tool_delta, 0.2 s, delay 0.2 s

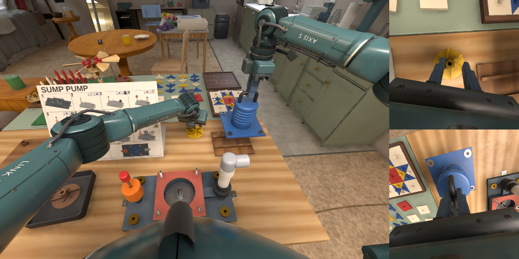R 191 294 480, -1 100 0, 8 0 -100, 12. L 4 484 532, 13 86 49, 97 -1 -23, 36. Base. Camera 545, 0 70 71, 100 0 0

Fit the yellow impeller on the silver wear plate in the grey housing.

R499501494500500500488 L497497503500500500500 B500500500
